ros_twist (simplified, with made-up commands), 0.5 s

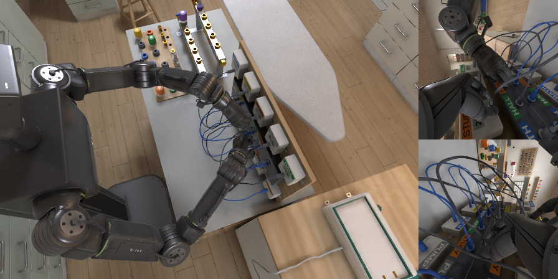R 634 -74 210, 74 0 -67, 0 100 0, 9, tips 13 24 104, 13 54 105, 5 36 62, -8 34 55, -18 33 50. L 635 -4 294, 74 1 -67, -2 100 0, 9, tips 13 -24 105, 13 -55 106, 5 -37 62, -8 -34 55, -18 -33 49. Base. Camera 381 -347 1046, 13 38 -92, 95 -31 0

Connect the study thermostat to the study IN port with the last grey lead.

right_twist: {linear: {x: 0.003, y: -0.001, z: 0.000}, angular: {x: 0.01, y: -0.03, z: 0.02}}
right_gripper: {position: 0.001}
right_thumb: {thumb_x: -0.001, thumb_y: 0.012, thumb_z: 0.000}
right_index: {index_x: 0.002, index_y: -0.013, index_z: 0.000}
right_middle: {middle_x: 0.000, middle_y: 0.000, middle_z: 0.000}
right_ring: {ring_x: 0.000, ring_y: 0.000, ring_z: 0.000}
right_little: {little_x: 0.000, little_y: 0.000, little_z: 0.000}
left_twist: {linear: {x: -0.001, y: -0.001, z: -0.001}, angular: {x: 0.01, y: -0.03, z: -0.02}}
left_gripper: {position: 0.000}
left_thumb: {thumb_x: -0.002, thumb_y: -0.014, thumb_z: 0.000}
left_index: {index_x: 0.002, index_y: 0.020, index_z: 0.000}
left_middle: {middle_x: 0.000, middle_y: 0.000, middle_z: 0.000}
left_ring: {ring_x: 0.000, ring_y: 0.000, ring_z: 0.002}
left_little: {little_x: 0.000, little_y: 0.000, little_z: 0.000}
cmd_vel: {linear: {x: 0.000, y: 0.000}, angular: {z: 0.000}}
